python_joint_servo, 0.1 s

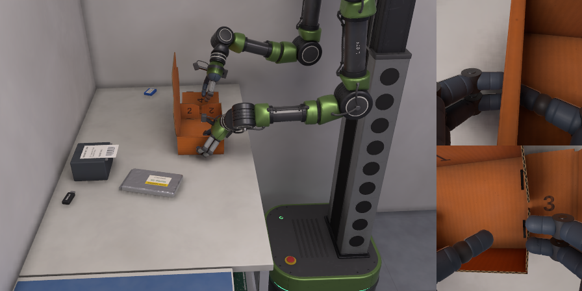R joints -9 -5 113 43 -84 96, 486 -74 102, 32 11 -94, 3 -99 -10, 29, tips 0 -24 129, 12 23 130, -12 23 131. L joints -1 -14 102 48 -57 60, 515 150 19, 66 2 -75, 2 -100 -1, 4, tips 0 11 128, 12 -10 129, -12 -10 129. Torso joints 688. Base. Camera 475 1486 892, -2 -84 -54, -100 3 -2
right.servo_j([-0.157, -0.086, 1.980, 0.750, -1.466, 1.678])
right.gripper.move(0.029)
right.move_thumb(0.000, -0.024, 0.129)
right.move_index(0.012, 0.023, 0.130)
right.move_middle(-0.012, 0.023, 0.131)
left.servo_j([-0.011, -0.247, 1.781, 0.839, -0.991, 1.045])
left.gripper.move(0.004)
left.move_thumb(0.000, 0.011, 0.128)
left.move_index(0.012, -0.010, 0.129)
left.move_middle(-0.012, -0.010, 0.129)
torso.move(0.688)
base.move(0.000, 0.000, 0.000)

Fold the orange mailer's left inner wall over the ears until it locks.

right.servo_j([-0.157, -0.083, 1.978, 0.749, -1.467, 1.679])
right.gripper.move(0.030)
left.servo_j([-0.007, -0.259, 1.752, 0.889, -0.950, 0.959])
left.gripper.move(0.000)
left.move_thumb(0.000, 0.001, 0.122)
left.move_index(0.012, -0.004, 0.125)
left.move_middle(-0.012, -0.003, 0.126)
